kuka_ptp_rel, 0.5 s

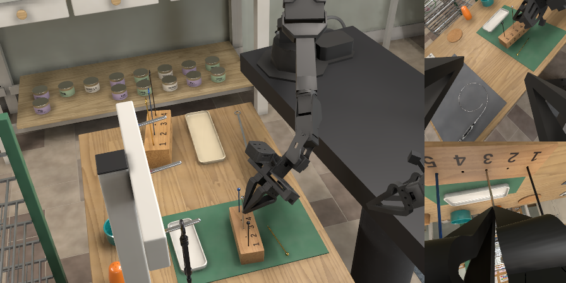R joints 64 48 75 -65 46 102, 439 10 98, 76 9 -64, -10 99 1, 1. L joints 40 -34 145 9 19 138, 297 260 283, 56 -53 -64, -83 -40 -40, 66. Camera 773 759 932, -26 -74 -62, -93 37 -5

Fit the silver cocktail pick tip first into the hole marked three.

R: PTP_REL {A1 0.05, A2 0.54, A3 0.05, A4 -0.28, A5 0.00, A6 0.38}
R: GRIP(0.0)
